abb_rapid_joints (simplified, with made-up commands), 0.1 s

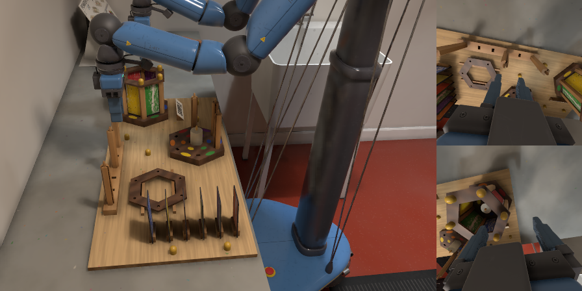R joints 5 17 98 0 -114 -5, 522 -254 215, 0 0 -100, 0 -100 0, 94. L joints -9 27 78 0 -106 9, 585 136 196, -1 0 -100, 0 -100 0, 32. Torso joints 816. Base. Camera 457 1041 726, -13 -81 -58, -99 13 4
T_ROB_R: MoveAbsJ [5.0,16.5,97.7,0.0,-114.2,-5.0], v10, fine, tool0;
T_ROB_R: g_MoveTo 94.0;
T_ROB_L: MoveAbsJ [-8.9,26.7,78.4,0.1,-105.5,9.1], v10, fine, tool0;
T_ROB_L: g_MoveTo 32.5;
Set_torso [815.7];
Set_base [0.0,0.0,0.0];

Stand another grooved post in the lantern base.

T_ROB_R: MoveAbsJ [5.1,16.4,97.9,0.0,-114.3,-5.0], v10, fine, tool0;
T_ROB_L: MoveAbsJ [-7.3,29.2,72.9,-0.2,-102.1,7.4], v300, fine, tool0;
Set_base [0.0,0.1,0.0];
